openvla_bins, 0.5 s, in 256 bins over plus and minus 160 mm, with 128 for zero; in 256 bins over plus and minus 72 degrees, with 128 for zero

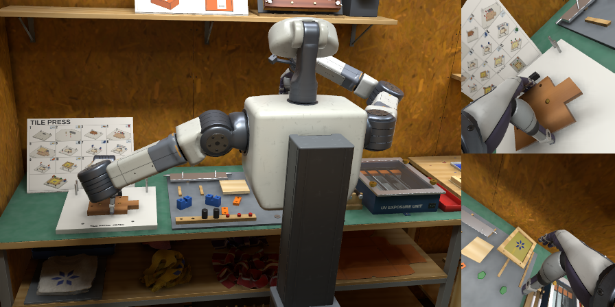R 211 -205 1855, -4 93 36, -17 -36 92, 96, tips 15 -12 123, 21 106 124, 4 106 125, -13 107 122, -28 104 102. L -435 185 1801, -5 94 35, 16 35 -92, 96, tips 15 16 121, 21 -110 121, 5 -110 123, -12 -110 120, -28 -104 102. Base. Camera 869, 4 -93 -36

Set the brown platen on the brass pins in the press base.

128 128 128 128 128 128 255 128 128 128 128 128 128 128 128 128 128 128 128 128 128 128 128 127 127 128 128 128 255 129 138 123 128 118 123 128 120 124 128 120 123 128 121 123 128 128 128
